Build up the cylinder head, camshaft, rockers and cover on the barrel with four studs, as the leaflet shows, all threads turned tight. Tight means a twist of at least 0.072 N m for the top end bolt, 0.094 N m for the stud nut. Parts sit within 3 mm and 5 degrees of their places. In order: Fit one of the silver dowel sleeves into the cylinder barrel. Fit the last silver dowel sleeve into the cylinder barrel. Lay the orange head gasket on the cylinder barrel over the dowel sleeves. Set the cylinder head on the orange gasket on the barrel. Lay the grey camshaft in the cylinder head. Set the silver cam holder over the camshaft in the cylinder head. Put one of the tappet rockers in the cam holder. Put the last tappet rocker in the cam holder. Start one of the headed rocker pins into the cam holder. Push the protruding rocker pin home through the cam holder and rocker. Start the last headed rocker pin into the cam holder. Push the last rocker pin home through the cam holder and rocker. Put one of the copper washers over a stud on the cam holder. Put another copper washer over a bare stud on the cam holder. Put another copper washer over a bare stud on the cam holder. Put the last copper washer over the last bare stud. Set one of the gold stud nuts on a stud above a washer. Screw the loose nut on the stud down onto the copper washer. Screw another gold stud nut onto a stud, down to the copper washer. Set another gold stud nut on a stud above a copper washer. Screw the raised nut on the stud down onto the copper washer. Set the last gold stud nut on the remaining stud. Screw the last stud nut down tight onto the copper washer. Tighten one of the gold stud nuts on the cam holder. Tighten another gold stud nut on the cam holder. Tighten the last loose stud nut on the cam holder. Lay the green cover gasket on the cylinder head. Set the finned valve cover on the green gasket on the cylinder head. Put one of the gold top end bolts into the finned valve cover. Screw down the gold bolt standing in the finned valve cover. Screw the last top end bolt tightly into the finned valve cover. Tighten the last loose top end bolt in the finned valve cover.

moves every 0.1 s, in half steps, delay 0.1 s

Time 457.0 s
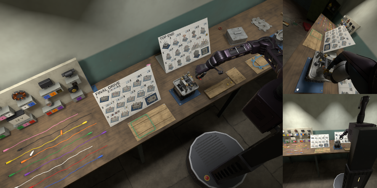C562 R580798439501600499401500487003t513529604i513550605m505538553r492535547l482535543e667744456

R495504498e491496500
hold
R501498497
hold
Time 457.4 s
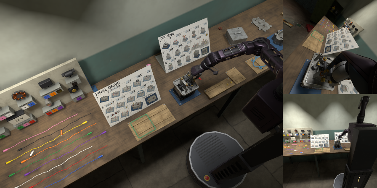C562 R575799439500600500401500483003t513529604i513550605m505538553r492535547l482535543e662744455

hold
hold
R500500496
hold
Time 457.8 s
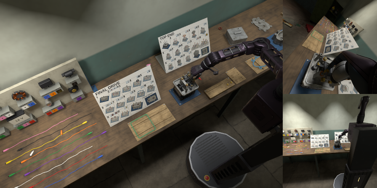C562 R575799439500600500401500483003t513529604i513550605m505538553r492535547l482535543e662744455

hold
hold
R499508498
R502514499501500497500
R502510499
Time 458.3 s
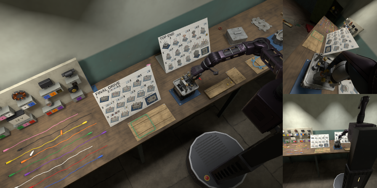C562 R575800439500600500401500483003t513529604i513550605m505538553r492535547l482535543e662744455

hold
hold
hold
R498500496500506500500
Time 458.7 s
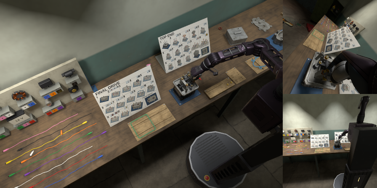C562 R576801439501600500401501483003t513529604i513550605m505538553r492535547l482535543e662745455

R496504497501516502500
R498506496501524502500
R499506498501528502500
R499504498500522500500
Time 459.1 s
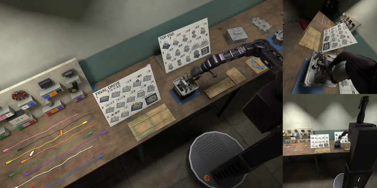C562 R575802439500600500400500496003t513529604i513550605m505538553r492535547l482535543e663746454

R498502496500510500500
hold
hold
hold
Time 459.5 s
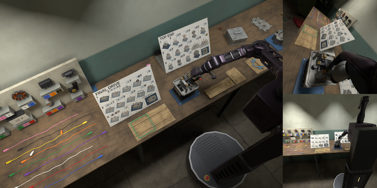C562 R575803439500600500400500504004t513528604i513550605m505538553r492535547l482535543e663748454

Rt501504499i501496499
Rt500499500i500499500
Rt500498500i500502500
Rt500498500i500503500
R499500498
Rt500499500
R499500489m500500501r500500501l500500501
R499500471m500501503l501498502
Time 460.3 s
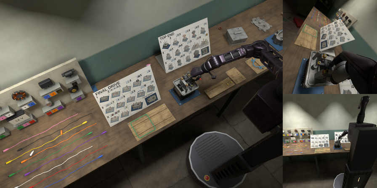C562 R575803439500600500400500504008t513526604i513553605m505538553r492535547l482535543e663748454

R504500473m500499504r500499505l500499504
R516500496m500498506r500499503l500499503
R517500520m500499504r500498504
R506500538m500501503r500500504l500500501
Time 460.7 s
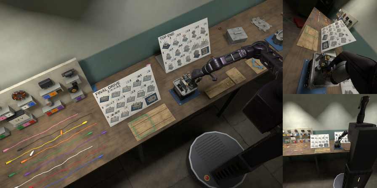C562 R577803436500600500400500504008t513525604i513553606m505537557r492534551l482533546e664749454

R491500539501502497500i499499499m500500502l500500501
R476502523i499495499m500499503l500500501
R470500493l500500501
R476498467r500500501l501500503
